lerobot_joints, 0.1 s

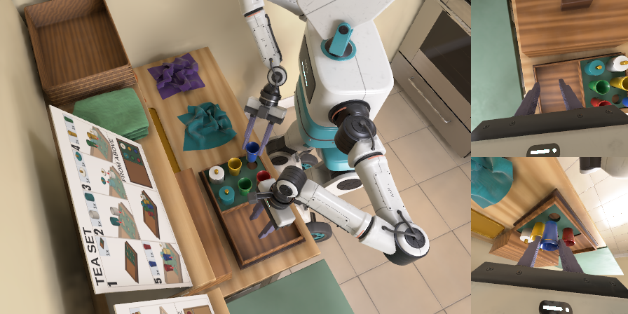R joints 122 0 -120 131 40 -39 -79, 306 129 132, 30 57 -76, -88 47 0, 47. L joints 94 103 -84 139 -96 88 -125, 315 412 159, 24 9 -97, 34 -94 0, 50. Torso joints 288. Base. Camera 435 778 1230, -5 -49 -87, -100 6 3
{"right_j1.pos": 121.8, "right_j2.pos": 0.3, "right_j3.pos": -120.5, "right_j4.pos": 131.2, "right_j5.pos": 39.9, "right_j6.pos": -39.1, "right_j7.pos": -78.6, "right_grip.pos": 37, "left_j1.pos": 93.7, "left_j2.pos": 103.1, "left_j3.pos": -84.4, "left_j4.pos": 138.6, "left_j5.pos": -95.9, "left_j6.pos": 88.1, "left_j7.pos": -124.8, "left_grip.pos": 39, "t1.pos": 288.2, "forward.pos": 0.0, "left.pos": 0.0, "turn_left.pos": 0.0}

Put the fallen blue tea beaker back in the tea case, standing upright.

{"right_j1.pos": 119.8, "right_j2.pos": -1.2, "right_j3.pos": -121.0, "right_j4.pos": 130.3, "right_j5.pos": 38.3, "right_j6.pos": -40.3, "right_j7.pos": -78.2, "right_grip.pos": 27, "left_j1.pos": 93.7, "left_j2.pos": 103.1, "left_j3.pos": -84.4, "left_j4.pos": 138.6, "left_j5.pos": -95.9, "left_j6.pos": 88.1, "left_j7.pos": -124.8, "left_grip.pos": 39, "t1.pos": 288.3, "forward.pos": 0.0, "left.pos": 0.0, "turn_left.pos": 0.0}
